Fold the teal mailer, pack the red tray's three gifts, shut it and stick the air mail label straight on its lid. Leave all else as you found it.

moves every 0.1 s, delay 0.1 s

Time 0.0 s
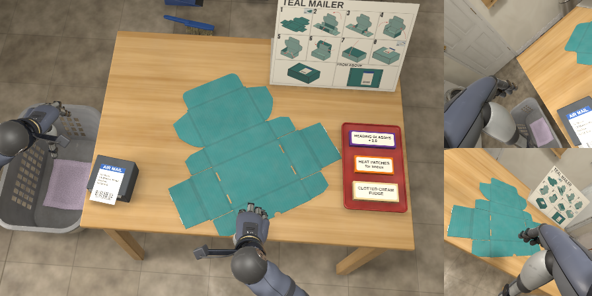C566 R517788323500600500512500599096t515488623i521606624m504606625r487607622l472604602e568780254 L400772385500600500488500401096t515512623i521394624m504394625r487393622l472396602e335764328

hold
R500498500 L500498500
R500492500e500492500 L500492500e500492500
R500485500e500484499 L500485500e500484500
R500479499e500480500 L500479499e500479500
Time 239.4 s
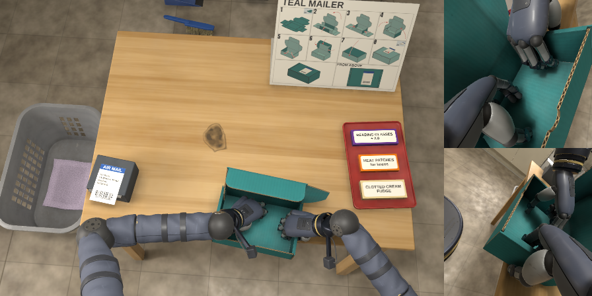C566 R555842333500600500403500523013t515531624i521558625m505559624r488561621l473559609e624804267 L525842345501600500425501434055t515488624i524418625m506418625r490460566l478461560e426789323

Rt500486500i500521500m500516501l500517500
Rt500492500i500518499r500509500l500511500
Ri500508500
Ri500499501m499503501r500502500
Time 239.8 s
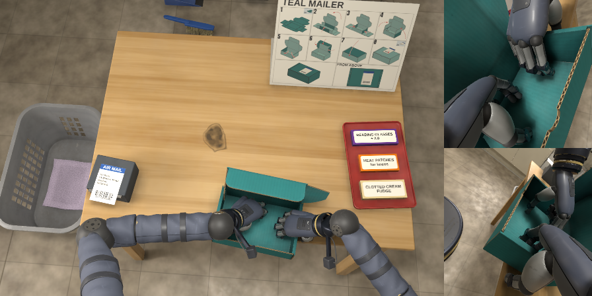C566 R555842333500600500403500523048t515515624i521580625m505576625r488576622l472578609e624804267 L525842345501600500425501434055t515488624i524418625m506418625r490460566l478461560e426789323

Ri500495501
hold
Ri500496500m500503500
R501501502
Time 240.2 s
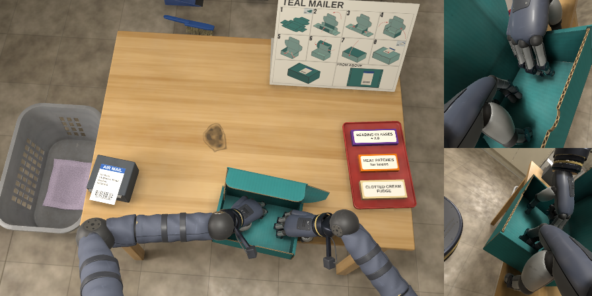C566 R555842333500600500403500523048t515515624i521579625m504577625r488578622l472580610e624804267 L525842345501600500425501434055t515488624i524418625m506418625r490460566l478461560e426789323

Ri500498500
R502497501 Lt504495501
R504492501m500499500 Lm499501500
R504486501
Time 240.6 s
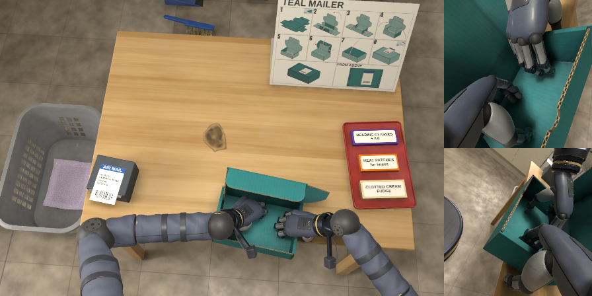C566 R556841333500600500403500523048t515515624i521577625m504580625r488578622l472580610e624804267 L525842345501600500425501434055t515488624i524418625m506418625r490460566l478461560e426789323

R502481501i500501500
R501476501m500499500
R500472501 Lt504496500
R500469502
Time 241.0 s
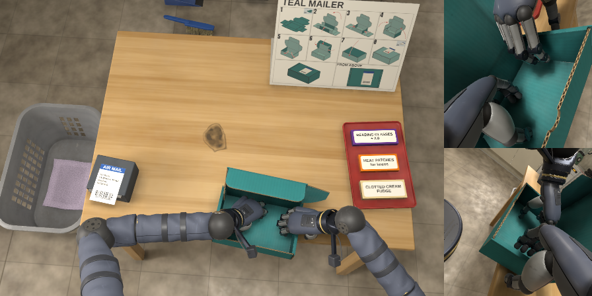C566 R557831333500600500403500523048t515515624i521577625m504578625r488578622l472580610e626801269 L525842345500600500425500434054t515488625i524418625m506419625r490460566l478461560e426789323

R500469502 Lm501500500
R500475501
R500483501 Lt504496501
R501491501 Li500501500m500499501
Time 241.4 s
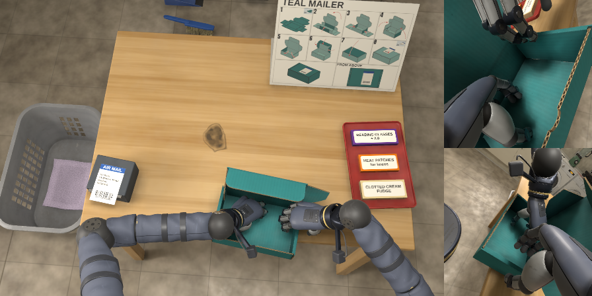C566 R556819333500600500403500523048t515515624i521578625m504578625r488578622l472580610e628797273 L525842345500600500425500434055t515488624i524418625m506419625r490460566l478461560e426789323

R501497502
hold
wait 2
Rt500499500i500502500m500501500 Lm500498500
Rt500492502i501510502m500506501r500491497l501497500
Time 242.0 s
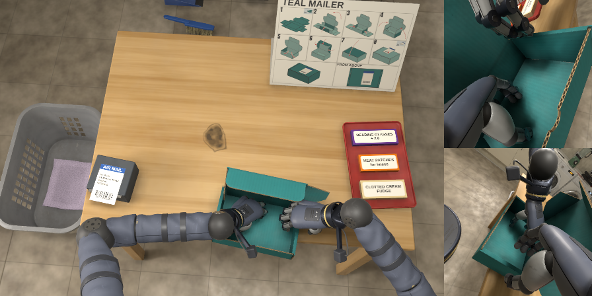C566 R557817333500600500403500523048t515515624i521578625m504578625r488578622l472580610e628796274 L525842345500600500425500434054t515488625i524419625m506419625r490460566l478461560e426789323

Rt500482501i502519501m501516501r500476485l503479495
Rt500476499i502520500m502523501r502463461l507461477 Lt503497500
Rt501480497i502518497m502522499r502474454l505464460
Rr502487464l503481457
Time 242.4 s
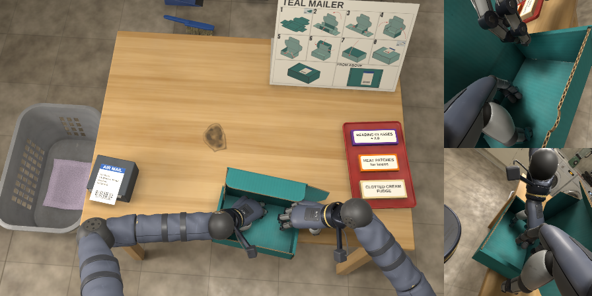C566 R557817333500600500403500523080t515499625i523595627m505593627r488552605l475558604e628796274 L525842345500600500425500434054t515488625i524419625m506418625r490460566l478461560e426789323

Rl501496475
Rr500499496
Rr500500498l501500498 Lt503497500
Rr500500498l500500498
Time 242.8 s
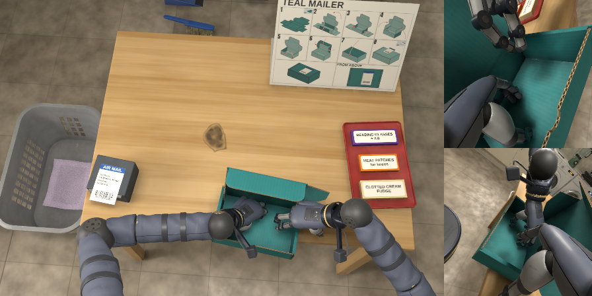C566 R557817333500600500403500523096t516487623i523604625m506606625r490540569l479539563e628796274 L525842345500600500425501434055t515488624i524419625m506418625r490460566l478461560e426789323

Rl500500498
Rr500500498l500500498 Li500499500
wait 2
Rr500501499 Lm501498501
Lt503497501
R500506501t499512501i500494500m500493500
R500518502t499517501i500488500m500488500
R500529502t500516501m500488500 Lt502497501
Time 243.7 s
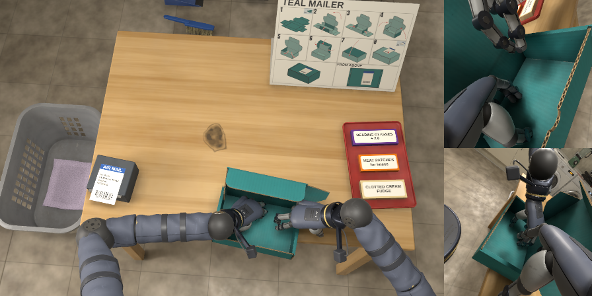C566 R557818333500600500403500523096t515490623i523603625m506605625r490540566l479539560e628797274 L525842345501600501425501434055t516488624i524418625m507418625r490460566l478461560e426789323

R500532501t500513500i500489500m500488500
R500529501t500512500i500487500m500488500
R501523501t500506500i500488500m500488500
R501518501t500505500i500495500m500494500
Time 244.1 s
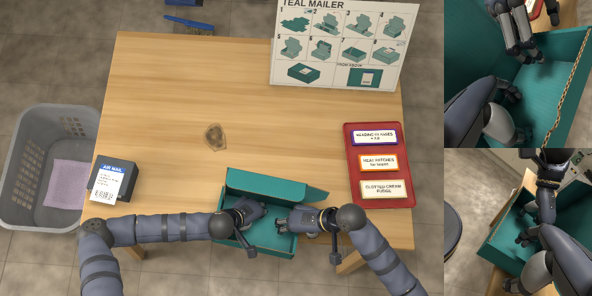C566 R556830333500600500403500523064t515509624i523587625m506589625r490540566l479539560e626800270 L525842345501600500425501433055t515488625i524418625m507418625r490460566l478461560e426789323

R500515501t500503500i500497500m500495500 Lm500499501
R500513501m500499500l500500499
R501516500t501516498i500491499m500492498r500500501l500501498
R502519500t502531493i499483497m500485496r500500499l501500497 Lt502498500
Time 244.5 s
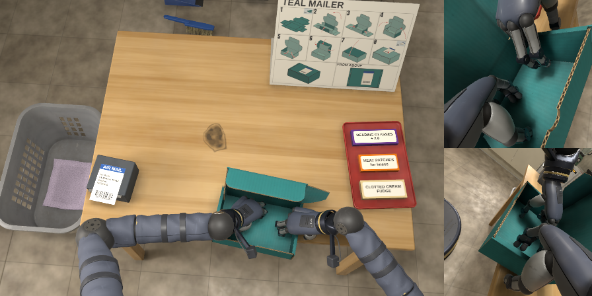C566 R556835334500600501403499523051t515514624i523580625m506581625r490541562l479539560e626801269 L525842345501600501425501433054t515487625i524418625m507418626r490460566l478461560e426789323

R503520500t500498500i500501500m500499500r500499504l500500501
R504519499r500497506 Lt502499500m499500500
R505519499t499481503r500497511l500500502
R505517498t500492501r500498512
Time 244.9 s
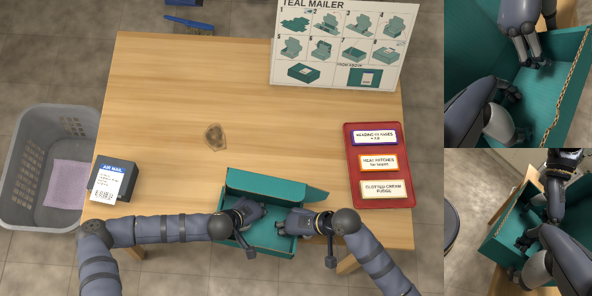C566 R555837334500600503403499522038t515522623i523575625m506576624r490542557l478539559e625802268 L525842345501600501425502434054t515487624i524418625m507417626r490460566l478461560e426789323

R506513498t500498500r500499514
R505507498r500499514 Lt502500500m500501499
R504499499r500500514
R503490500r500500510 Lt502500501m500501500
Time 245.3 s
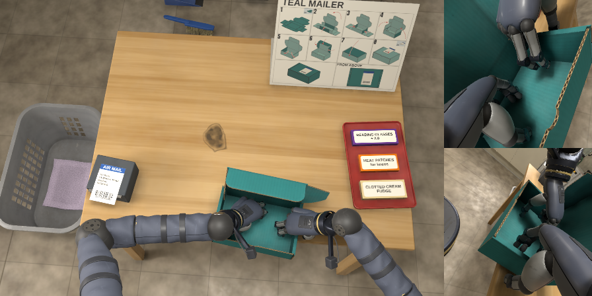C566 R556836334501600503403500523049t515514624i523579625m506579625r490540562l478539560e626801268 L525842345501600501425501434055t515487624i524418625m506417625r490460566l478461560e426790323

R501481500r500501508
R501473501r500501501 Lt503499501
R505469500r500500496
R507473500r500500494 Lm501500500
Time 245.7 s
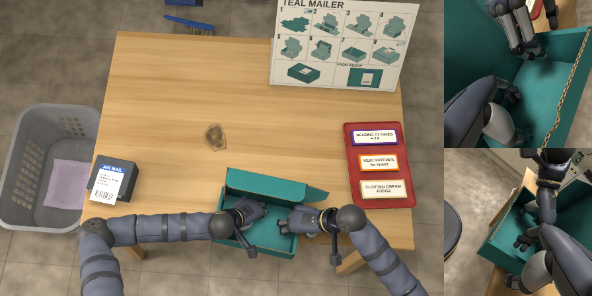C566 R557828333500600500403500523049t515515624i523579625m506579625r490540573l479539560e627799271 L525842345501600500425501434055t515489624i524418625m506418625r490460566l478461560e426789323

R504486501r500500495 Lt503498501
Rr500500498
Rr500500499
R500501501
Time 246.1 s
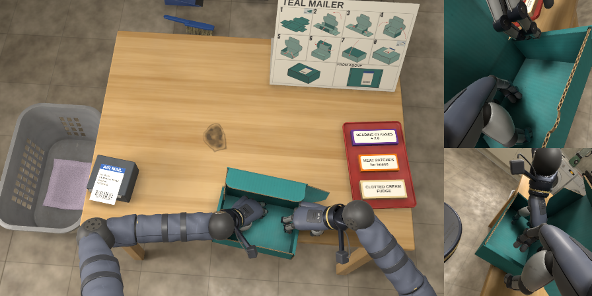C566 R558820333500600500403500523049t515515624i523579625m506579625r490540567l479539560e629796272 L525842345500600500425500434055t515488624i524418625m507418625r490460566l478461560e426789323

R507500501498503503500
R524500501494511509500e511495476 L497516499
R538501501490517513500 L498517499
R543503502488519515500 Lm499500500
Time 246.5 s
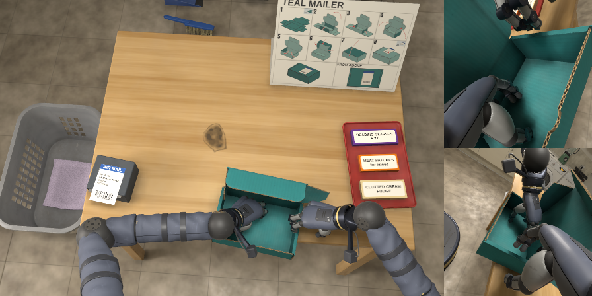C566 R565820333491599495406493534049t515515624i523579625m506579625r490540567l479539560e631795267 L525842345501600500425500434055t515488625i524418625m507418625r490460566l478461560e426789323

R543505507488519516500
R541507513487518516500
R535507520485518515500 Lm500499501
R522506531483517513500 Li500501500
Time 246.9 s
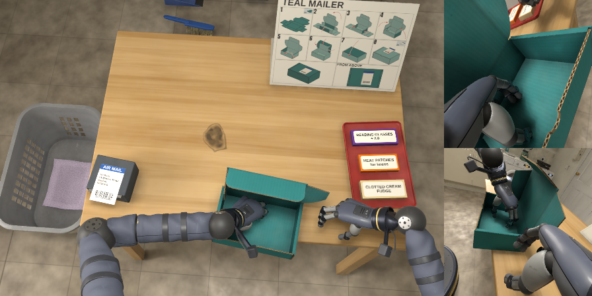C566 R582821335464592483423481561049t515515624i523579625m506579625r490540567l479539560e636791255 L525842345500600500425500434055t514489625i524418625m506419625r490460566l478461560e426789323

R507504541482516512500
R491501546482515510500 Lt504497500
R479498548482514509500
R471496549482514509500 Lm500498501
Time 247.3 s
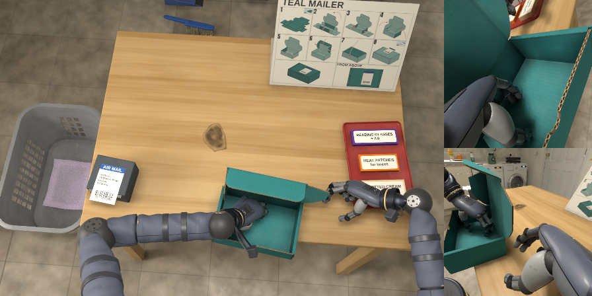C566 R582821352442577471443488582049t515515624i523579625m506579625r490540567l479539560e630796267 L525842345500600500425500434055t515489624i524419625m506419625r490460566l478461560e426789323

R469496542484513507500 L496517499t504496501
R471498526490509504500 Li500499500
R477500512496505502500 Lm500497501
R488500504 Lt504496501
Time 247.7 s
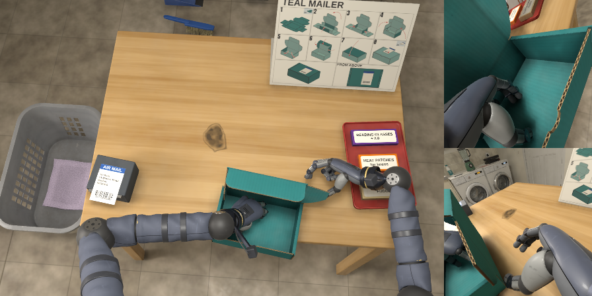C566 R570819366431564467457500591049t515515624i523579625m506579625r490540567l479539560e621799283 L525842345501600500425501434055t515489624i524418625m506419625r490460566l478461560e426789323

R497501502 Lt504496501
hold
hold
hold
R498501497 Lt504496500
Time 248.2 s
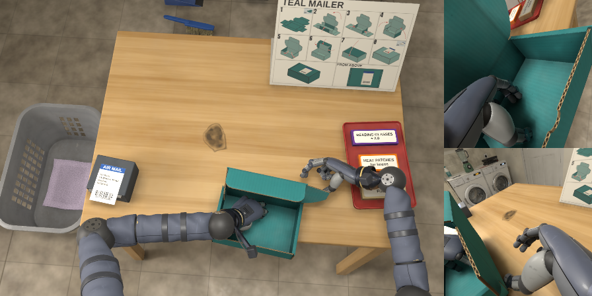C566 R568819366430564468458500591049t515515624i523579625m506579625r490540567l479539560e620800283 L525842345500600500425500434055t515488625i524418625m506418625r490460566l478461560e426789323

R497501493
R498501490501502500500
R499501489502504499500
R499501489503507499500
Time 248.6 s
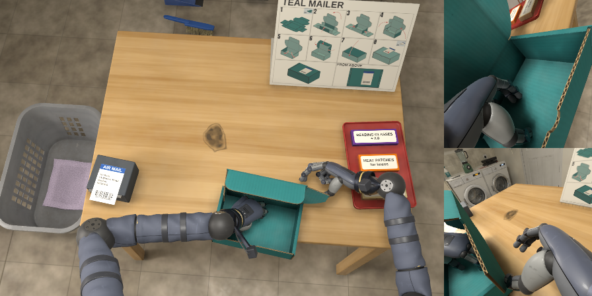C566 R567819363430565471460499592048t515515624i523579625m506579625r490540567l479539560e622801279 L525842345501600500425501434055t515489624i524418625m506418625r490460566l478461560e426789323

R499501489504509500500 Lt504495501m500497501
R498501488504511500500
R495502487502513500500t502497501
R490501488499518501500t503495501
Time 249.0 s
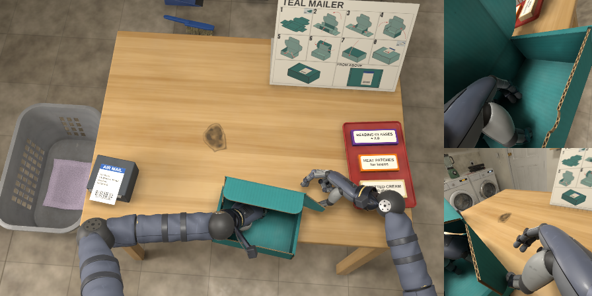C566 R566818358427567485474493596045t513518624i523579625m506579625r490540567l479539560e627801268 L525842345501600500425501434055t515489624i524418625m506418625r490460566l478461560e426789323

R486500489497521502500
R482498494495521503500t505495501
R480496500495520503500t506495501
R479497505496518502500t506496501
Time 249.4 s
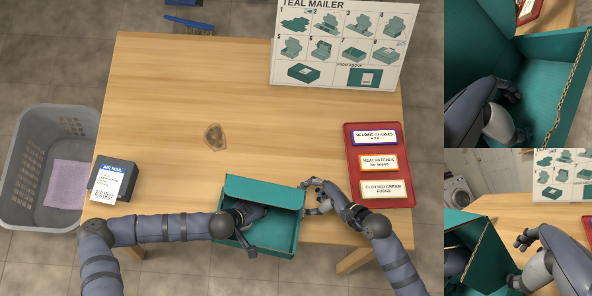C566 R560817355424565504504498600049t512514624i523579625m506579625r490540567l479539560e630799257 L525842345500600500425500434055t515488625i524418625m506418625r490460566l478461560e426789323

R480499508498516501500t506498500
R487500506499511501500
R495501504t505501500
Rt503502500 Lt504495500m500497501
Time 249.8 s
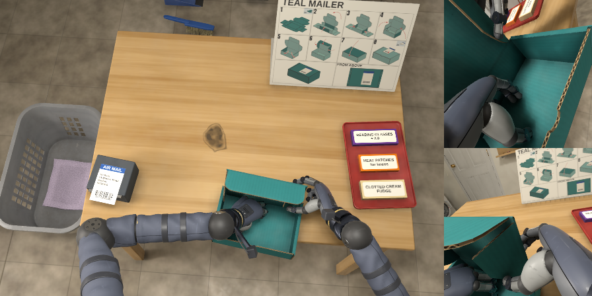C566 R554816356425564517522500597053t516511625i523579625m506579625r490540567l479539560e623807257 L525842345500600500425501434055t515488625i524418625m506418625r490460566l478461560e426789323

Rt502503500
Rt500501500i500496500m500496500
Rt499500500i500495500
R500501503t499500500m500496500
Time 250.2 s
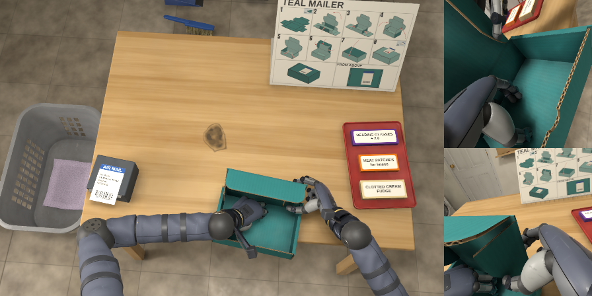C566 R554816357425564517523500597050t516511625i523577625m506577625r490540567l479539560e623807257 L525842345501600501425501434055t515488624i524418625m506418625r490460566l478461560e426789323

Rt499500500i500496500m500496500
Ri500496500m500496500
Ri500496500m500496500
Ri500496500m500496500 Lt505495501
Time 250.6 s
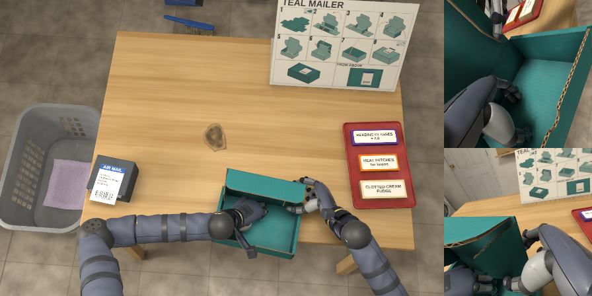C566 R554816357425564517523500597046t515510625i523571625m506572625r490540567l479539560e623807257 L525842345501600501425501434055t515488624i524418625m506418625r490460566l478461560e426789323

Ri500496500m500496500
Ri500496500m500496500
Ri500496500m500496500 Lm499497501
Ri500496500m500496500
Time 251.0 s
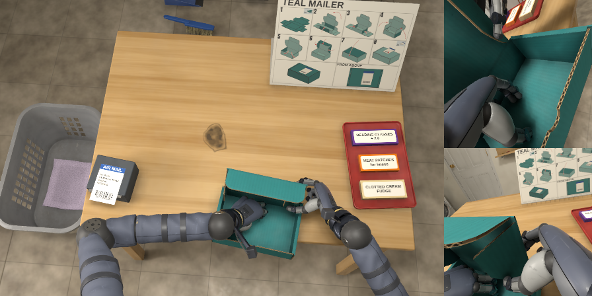C566 R554816357425564517523500597041t515510625i523567625m506567625r490540567l479539560e623807257 L525842345501600500425501434055t515488624i524418625m506418625r490460566l478461560e426789323

Ri500496500m500496500
Ri500496500m500496500 Lm500498501
Ri500496500m500496500
Ri500496500m500496500
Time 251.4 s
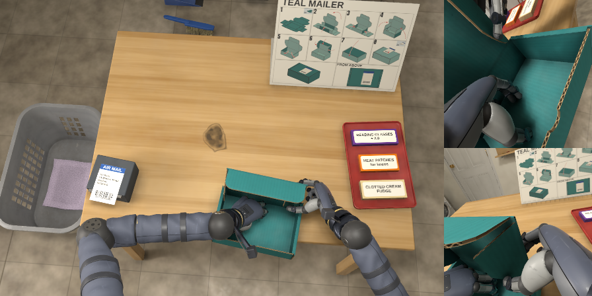C566 R554816357425564517523500597037t515510625i523562625m506562625r490540567l479539560e623807257 L525842345501600500425501434056t515488625i524418625m506417625r490460566l478461560e426789323

Ri500495500m500496500
Ri500495500m500496500
Ri500495500m501496500 Lm500499500
Ri500495500m501496500
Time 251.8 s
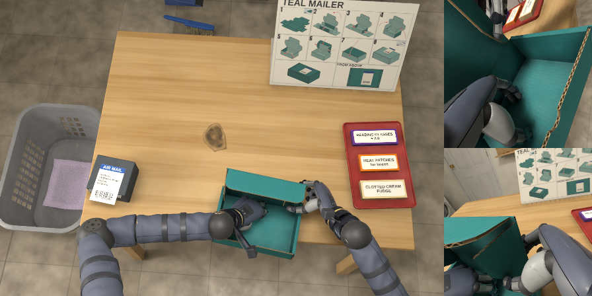C566 R554816357425564517523500597031t515510625i523556625m506557625r490540567l479539560e623807257 L525842345501600500425501434056t515488625i524418625m506417625r490460566l478461560e426789323

Ri500495500m500496500 Lm500500501
Ri500500499m500495500
Rt501515499i499496498m499497498r500500499 Lt504495500
Rt503534493i497488494m499490494r500500497l500501498
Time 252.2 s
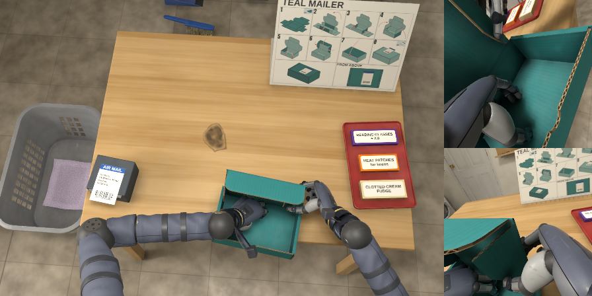C566 R554816357425564517523500597029t515509625i524553625m507553626r490540567l479539560e623807257 L525842345501600500425501434056t515489625i524418625m506417625r490460566l478461560e426789323

Rt504549484i495480490m498483488l501500497 Lt504494500
Rt504543483i494478488m498480487r500500497l501500497
R502501502t503532486i494480490m498479488r500500497l501501497 Lm500501500
R502501502i493478489r500500497l501500497
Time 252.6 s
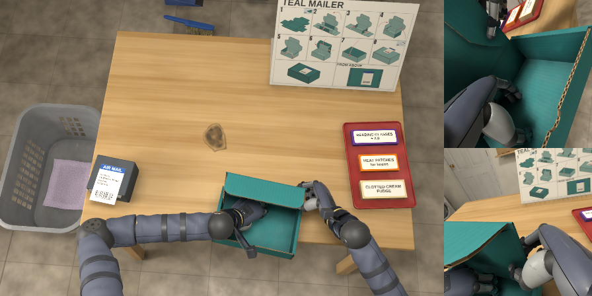C566 R553816357425564517523500597001t516532622i523548623m506548622r490540563l479539557e623808257 L525842345501600501425501434056t515489624i524418625m506417626r490460566l478461560e426789323

Rt504533485i492478489m497479488r500500497l500500498
R501502502t504535483i492479488m498480486r500500497l500500498
R501502503l500500498
Rr500501497l500501498 Lt503493501
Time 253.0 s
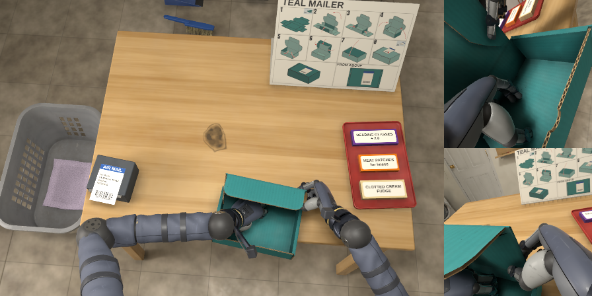C566 R554816357425564517523500597001t515529623i523545624m506546623r490540560l479540554e623808258 L525842345501600500425501434056t515489624i524418625m506417625r490460566l478461560e426789323

hold
Rt503532486i493482490m498483488l500501499 Lm500502500
R501502503t504536483i492481488m498481486r499501499l500501499
hold
R501502503r500501499l500501499 Lm500502500
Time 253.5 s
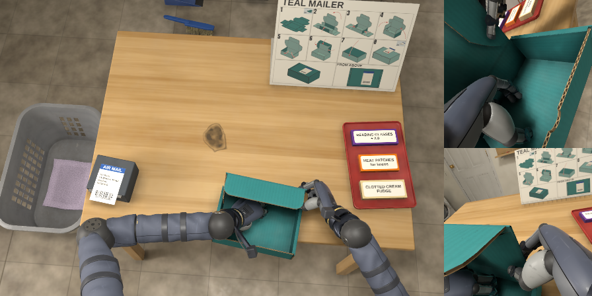C566 R554816358425564517523500597001t515529623i523545624m506546623r490541557l478541552e623808258 L525842345500600500425500434055t515488625i524418625m506417625r490460566l478461560e426789323

R501502503t503536483r500501499
Lm500503500
R501502503
hold
R501502503 Lt503494500m500502501
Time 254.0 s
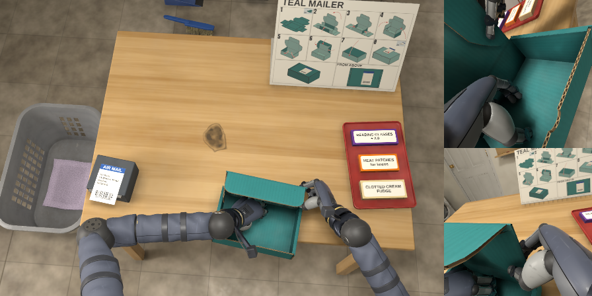C566 R554816358425564517523501597001t515529623i523545624m506545623r490542556l478542551e623808258 L525842345500600500425500434055t515488625i524418625m506419625r490460566l478461560e426789323

R501502503 Lm500501501
R501503503
R501503503
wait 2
R502502502t501520494i496490495m499490494
R503502501t499500500i500499500m500499500 Lm500500501
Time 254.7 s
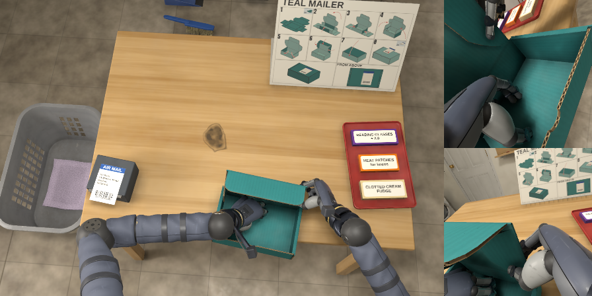C566 R554816358425564517523501597001t515529623i523545624m506545623r490542556l478542551e623808259 L525842345501600501425501434055t515488624i524418625m506419625r490460566l478461560e426789323

R505502499500499500500t500498500i500501500m500501500 Lm500499500
R508502498500498500500t500498500i501504501m500502500
R512502497500496500500t500497499i501504500m500503499
R514501495500495500500t500495500i501512500m500513500r500499502l500499501
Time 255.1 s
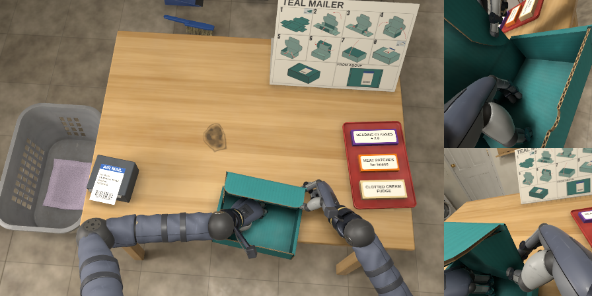C566 R556816357425564516521501598008t516525624i524547624m506548624r490542556l478542551e624806257 L525842345501600500425501434055t515488624i524418625m506419625r490460566l478461560e426789323

R516500494500495500500t499488500i501527499m500527501r500497503l501497503 Lt502494500
R518501494500495500500t499488500i498530496m500525500r500499506l500499504
R521501494500495500500t500495501i499520499m500514501r500499504l500499503
R522501494499494500500t500503501i499505501m500502500r500500504l500501504 Li500501500
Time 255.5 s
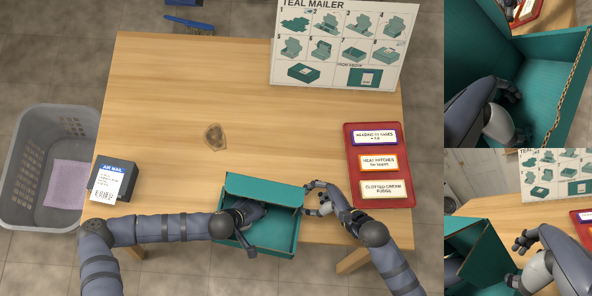C566 R563816354424564510513500599045t515513623i524574623m506573625r490540560l478540554e631798254 L525842345500600500425501434055t515488624i524418625m506419625r490460566l478461560e426789323

R515501497t500508501i500496503l501499504
R505501501500499501500i500496501r500500502l501499504 Lm500499501
R500502502r500500502 Lt503494501
R500502502i500499500r500500502
